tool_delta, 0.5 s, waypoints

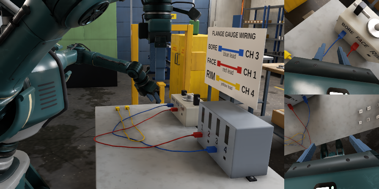R 36 110 635, 0 100 0, 7 0 -100, 110. L 67 360 1240, 47 78 41, 67 -1 -74, 40. Base. Camera 440, 0 26 97, 100 -1 0

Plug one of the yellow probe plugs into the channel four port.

L474394492551500436500
